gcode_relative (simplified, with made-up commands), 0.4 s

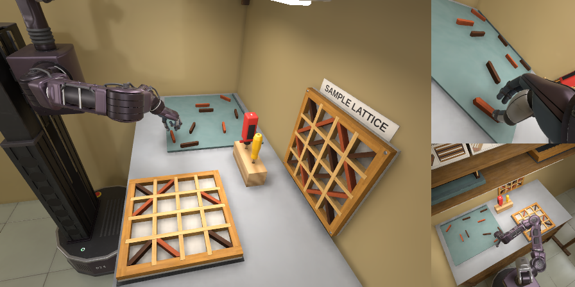R 446 -62 67, 0 0 -100, 99 12 0, 19, tips 12 23 105, 20 55 105, 5 55 106, -8 34 55, -18 32 50. Base. Camera 440 -889 614, 19 77 -61, 98 -21 5

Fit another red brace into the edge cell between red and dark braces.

G91 G1 X-1.0 Y0.5 Z-26.9 A0.0 B0.0 C0.0 S19.3
